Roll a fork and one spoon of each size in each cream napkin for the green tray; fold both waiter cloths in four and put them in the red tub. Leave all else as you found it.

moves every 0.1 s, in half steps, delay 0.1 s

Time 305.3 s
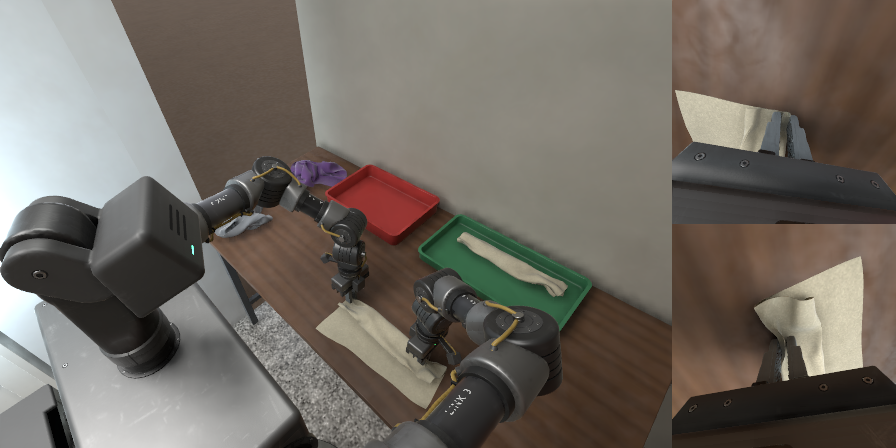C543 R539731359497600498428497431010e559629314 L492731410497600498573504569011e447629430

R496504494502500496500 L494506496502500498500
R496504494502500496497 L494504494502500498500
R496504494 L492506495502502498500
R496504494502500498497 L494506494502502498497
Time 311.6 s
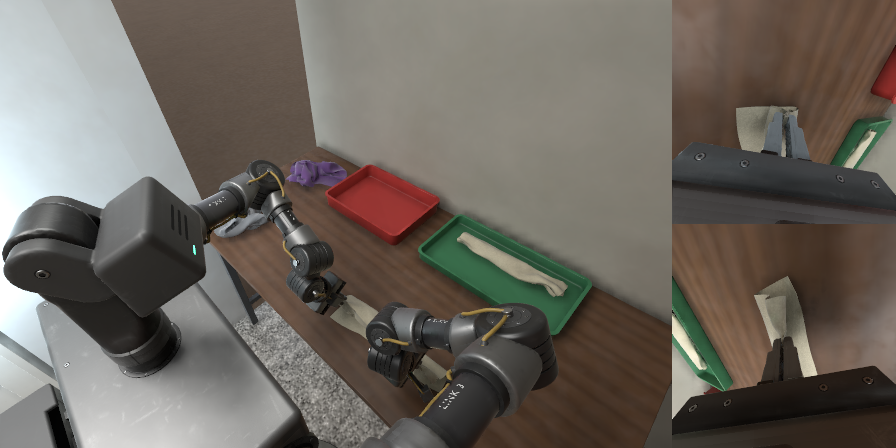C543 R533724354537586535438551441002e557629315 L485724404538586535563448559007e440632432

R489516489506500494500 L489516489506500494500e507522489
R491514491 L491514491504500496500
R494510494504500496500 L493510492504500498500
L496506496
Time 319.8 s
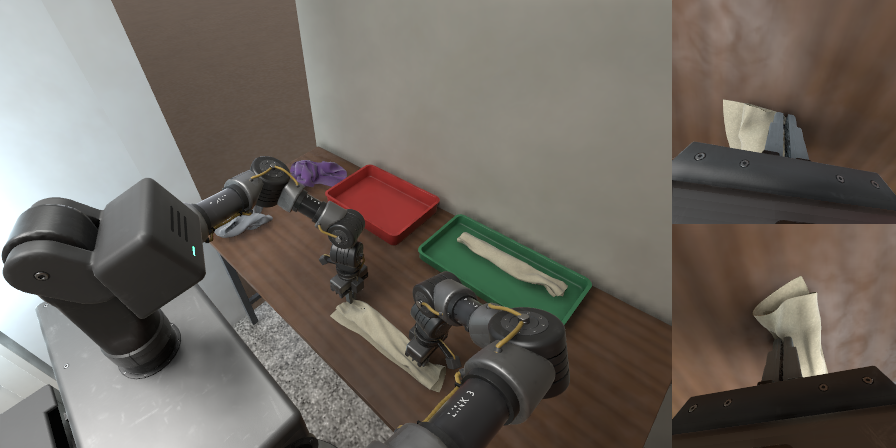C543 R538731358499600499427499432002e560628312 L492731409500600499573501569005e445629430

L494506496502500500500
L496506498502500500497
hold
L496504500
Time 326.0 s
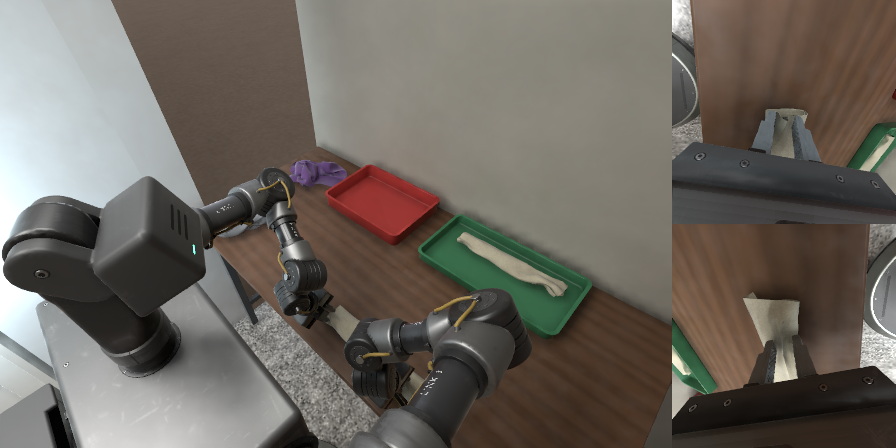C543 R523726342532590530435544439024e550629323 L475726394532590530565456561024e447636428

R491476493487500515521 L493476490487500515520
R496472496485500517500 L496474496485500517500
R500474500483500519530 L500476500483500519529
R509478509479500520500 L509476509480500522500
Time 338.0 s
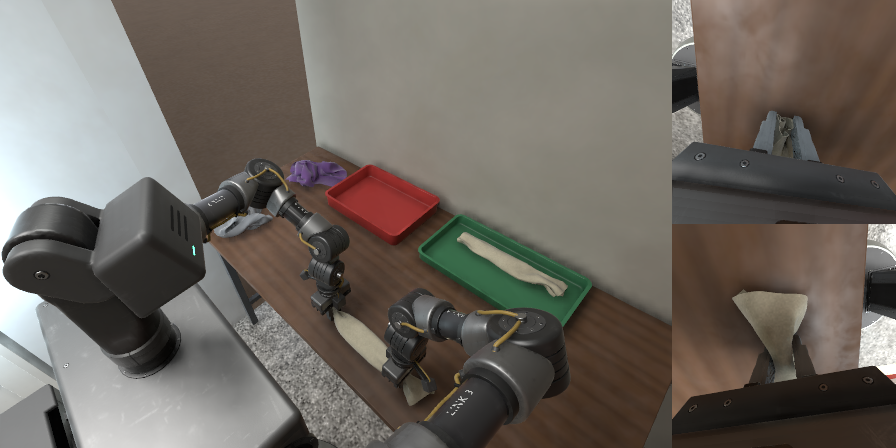C543 R523732347500600500427500431023e560628312 L479732397500600500573500568022e440631432

R500502500 L500502500500500500495
R502502500500500500495
L500502500500500500496
R502502500500500500497
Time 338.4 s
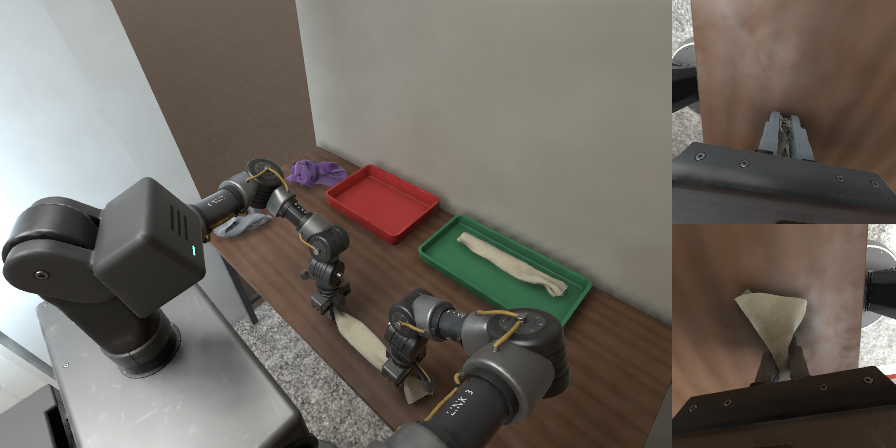C543 R523732347500600500427500431013e560628312 L479732397500600500573500568011e440631432

hold
hold
R500502500500500500497 L500502500500500500497
R500502500500500500497
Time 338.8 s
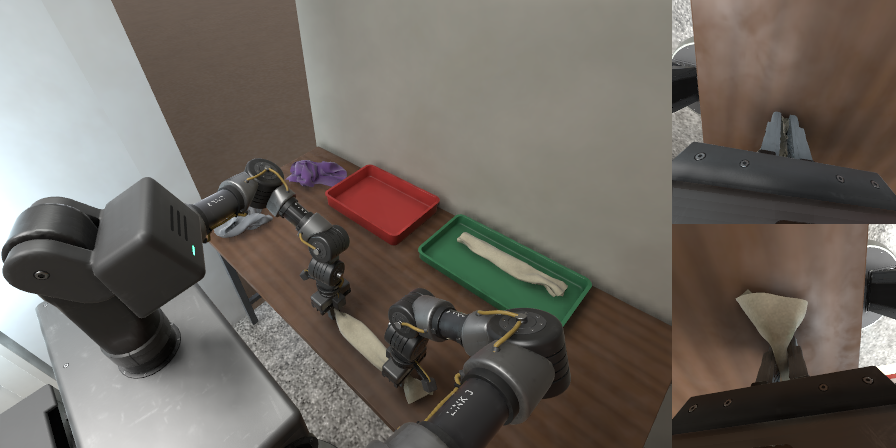C543 R523732347500600500427500431011e560628312 L479732397500600500573500568010e441631432

L502502502500500500497
hold
R500502500500500500497
hold
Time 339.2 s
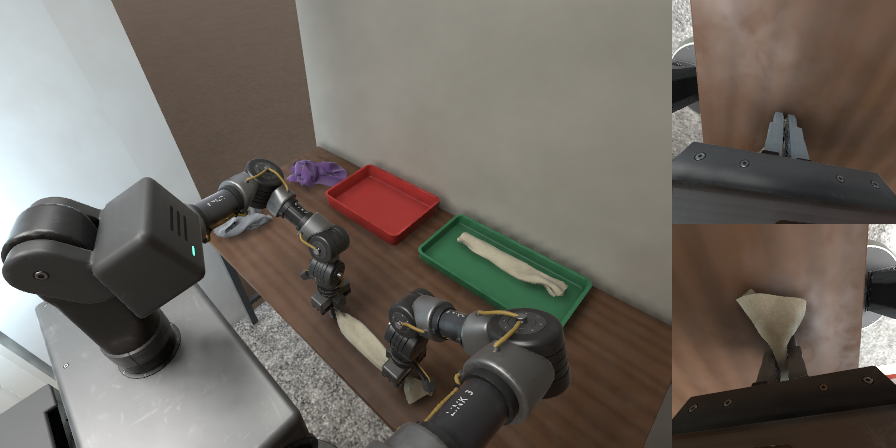C543 R523732347500600500427500431010e560628312 L479732397500600500573500568006e441631432

hold
L500502500500500500504
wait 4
R502498500 L500498502
R502494500 L500494502
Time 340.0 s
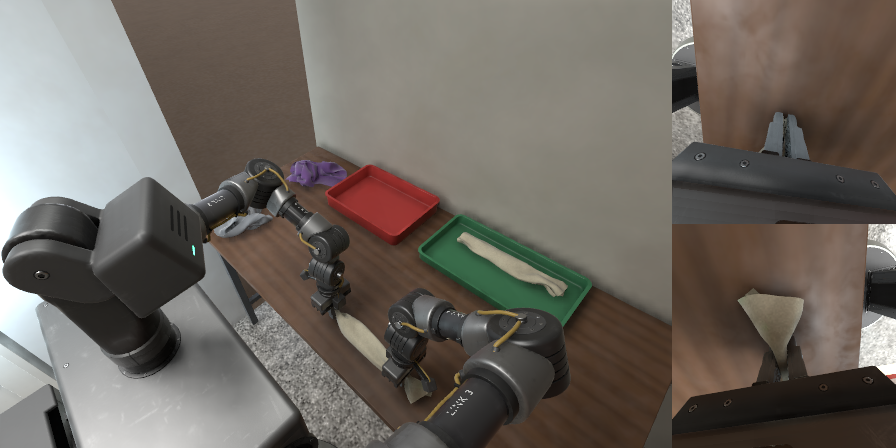C543 R523732347500600500427500431010e560628312 L479732397500600500573500568006e441631432

R502488500 L500486500
R500482500498502500500 L500480500
R500476502 L502474500
R502470504 L502470502
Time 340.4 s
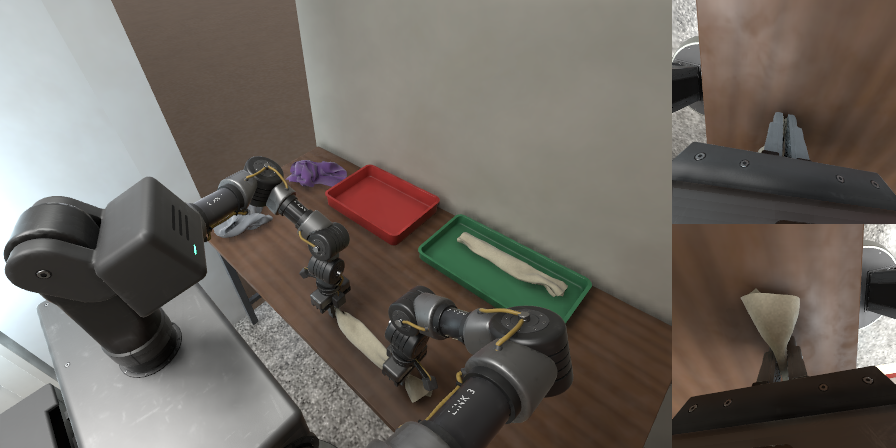C543 R524730347500600500427500432010e561627312 L479730397500600500573500568006e440630433

R504466506 L504466504
R508464505 L504464506
R508462505 L507462508
R509462507 L506462506
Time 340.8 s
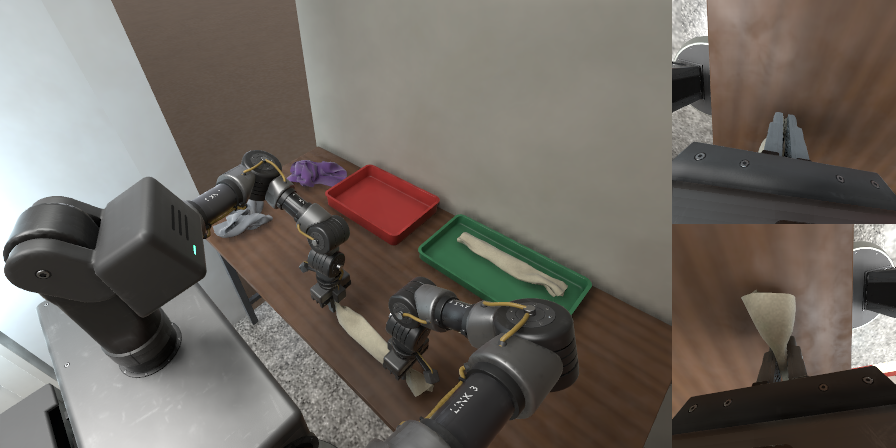C543 R524724348500600499427500432010e562623312 L480724398500600500573500568006e440626434

R509464507 L506462506
R509466507 L506464506
R506472506 L504472506
R504480506 L502482504
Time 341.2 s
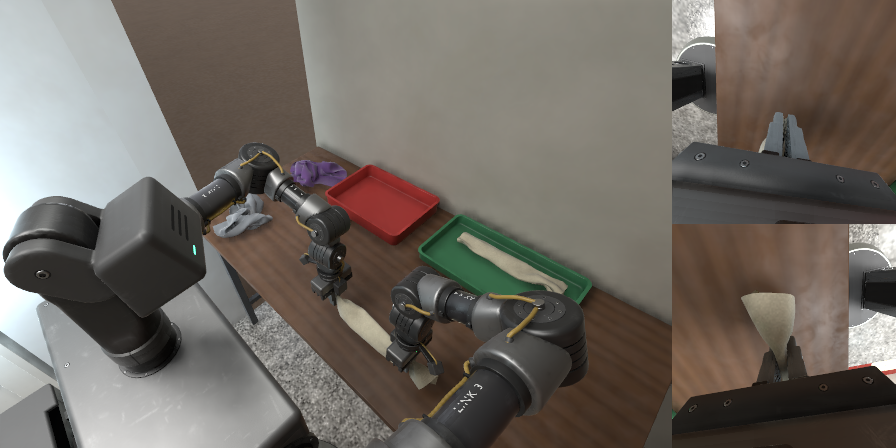C543 R526717349500600499427499432010e563617312 L481716399500600500573500568006e440621435

L502490502
hold
hold
R500500498
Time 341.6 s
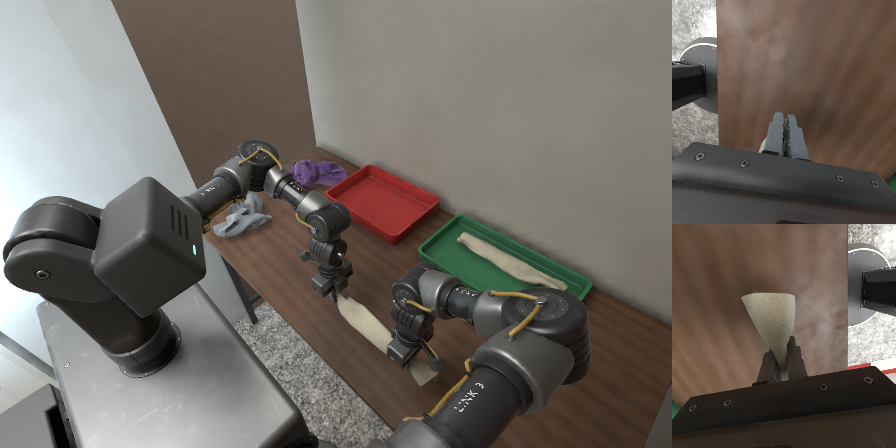C543 R526715350500600499427499432010e563616312 L481715399500600500573500568006e440619435

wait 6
R508498499 L506498500
R516496501 L516496501
R532492502e509484489 L532492500
R544490501 L544490501
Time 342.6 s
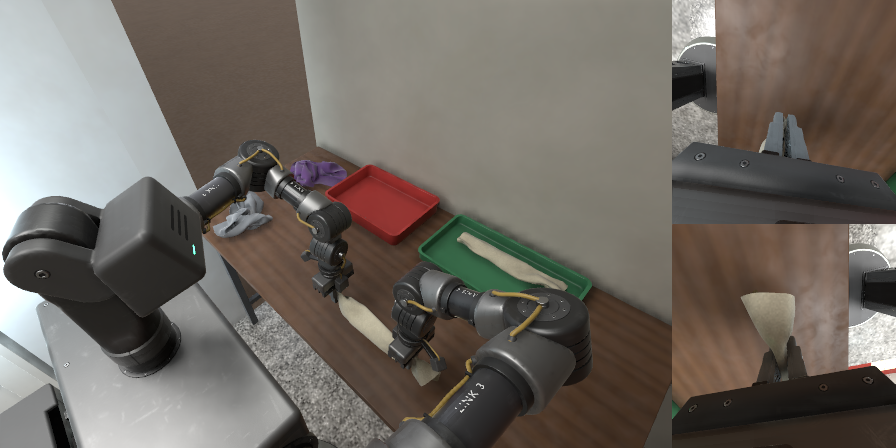C543 R527715350500600499427499432010e563615311 L482715399500600500573500568006e441619434

R554488500502498500500 L552490500
R558488500 L556490502
R558488500 L558488500
R558488502 L558486502
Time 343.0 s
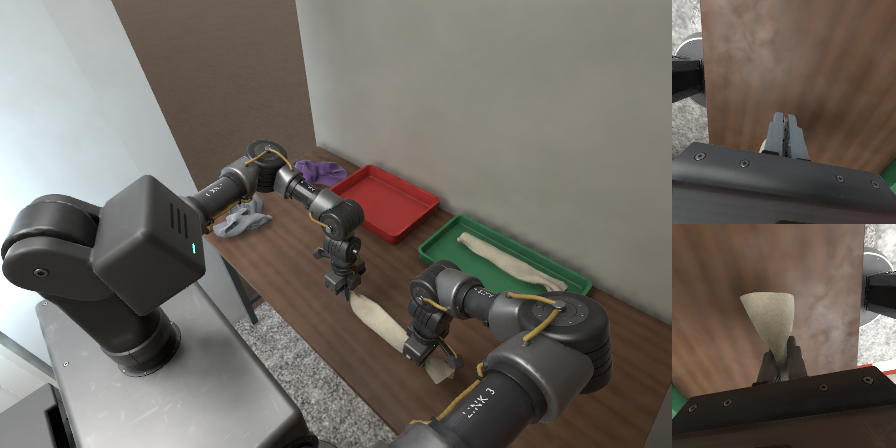C543 R537713350500600500427500431010e567612307 L491713399500600500573500568006e447618431

R556490502 L556490502e542486475
R558492502 L556492504
R558494502 L558496502
R560496501 L558496504
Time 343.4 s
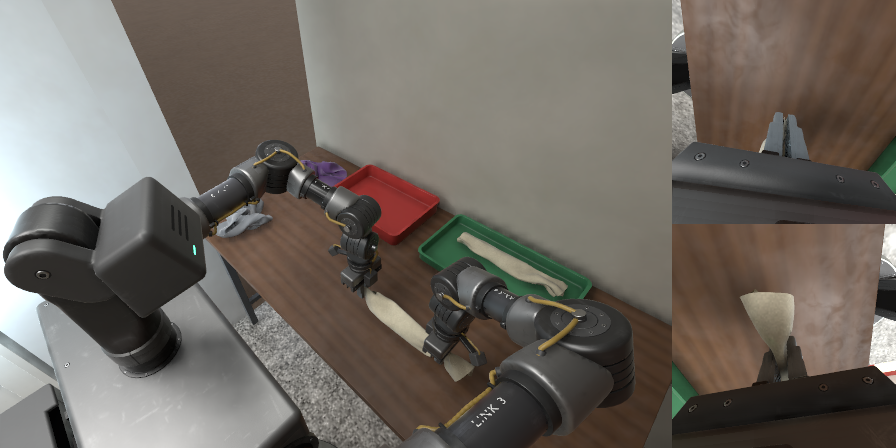C543 R547711350500600500427500431010e569611303 L502711400500600500573500568006e455616426

R558498504 L558498504
R558500504e507494491 L558500504
R554500504e506492496 L556500502
R552500502 L550500502
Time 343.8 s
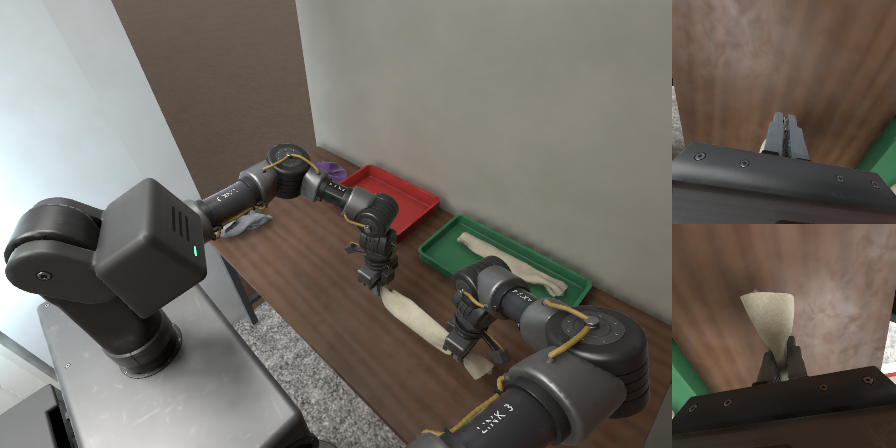C543 R559711351500600500427500431010e571610300 L514711400500600500573501568006e463616420

R542498501 L540498503
R528498502 L528498502
R514498501 L514498501
hold
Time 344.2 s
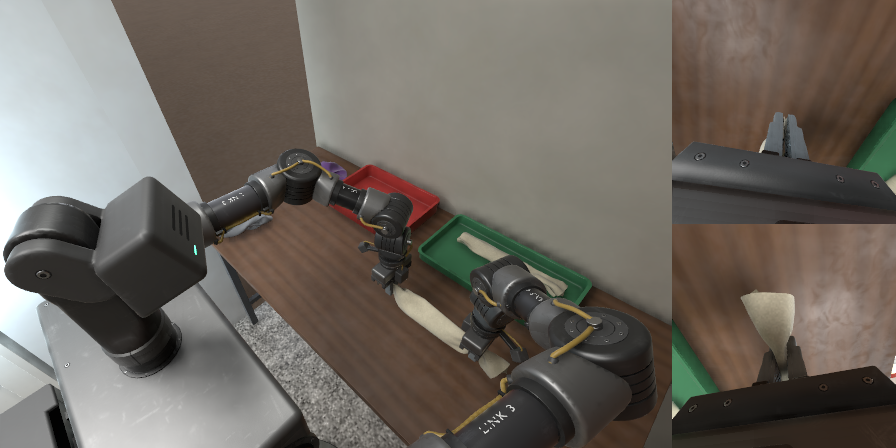C543 R567711351500600500427500431010e571609299 L522711401500600500573500568006e468616415

hold
hold
hold
hold
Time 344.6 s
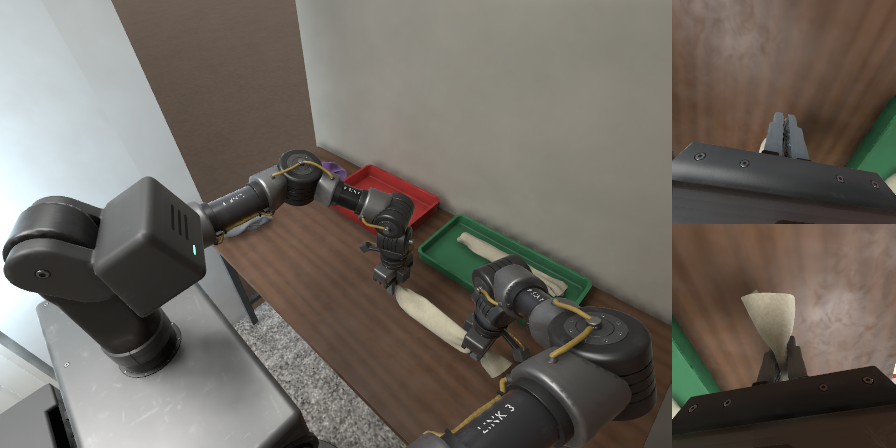C543 R568711351500600500427500431010e571609299 L522711401500600500573500568006e469616414

B502500500
B508500500
B519500500
B532500500
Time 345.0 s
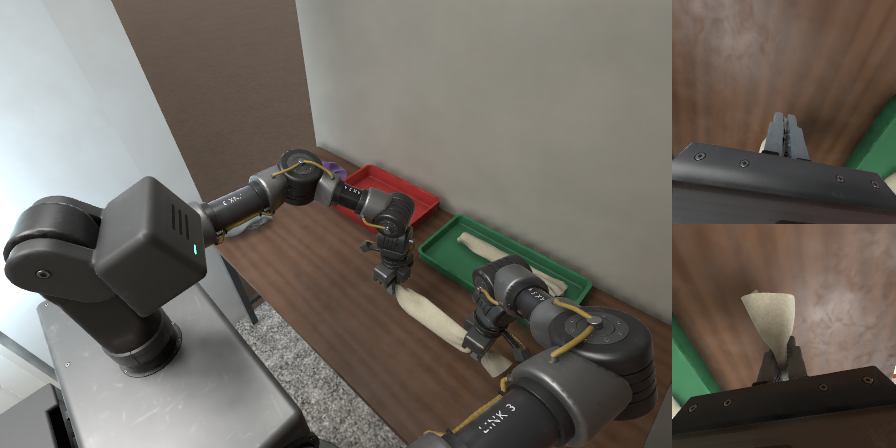C543 R568710352500600500427500431010e572609300 L523710401500600500573500568006e470616415

B543500499
B552500499
B558500499
B563500499
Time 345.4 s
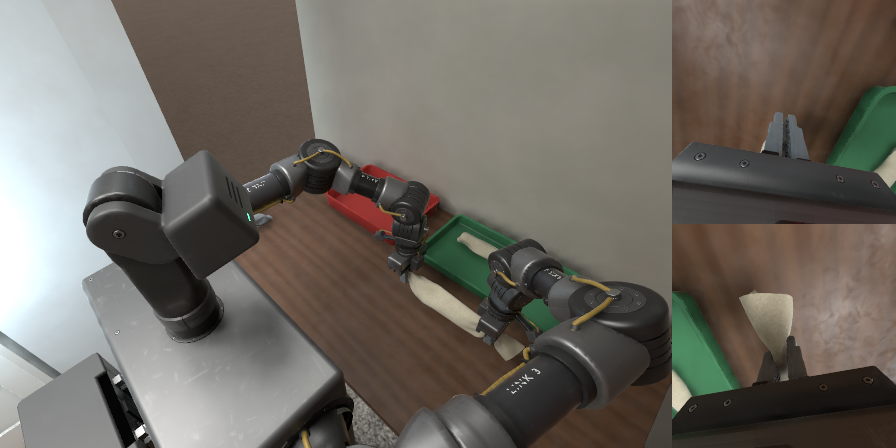C543 R580711363500600500427500431010e584609311 L535711412500600500573500568006e482616426

B565500499
B565500499
B562500500
B557500500
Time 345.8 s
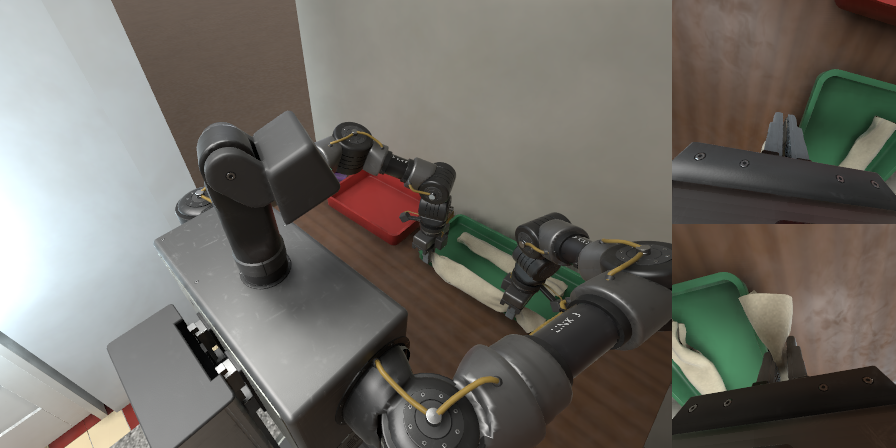C543 R600710380500600500427500432010e603609328 L555711430500600500573500568006e501616443

B548500500
B539500499
B527500499
B515500500
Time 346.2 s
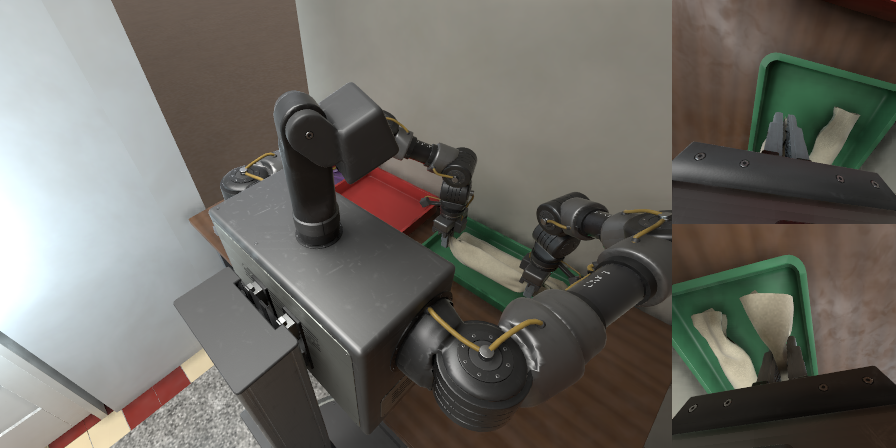C543 R615711394500600500427500432010e618609342 L570711444500600500573501568006e516616457

hold
hold
hold
hold
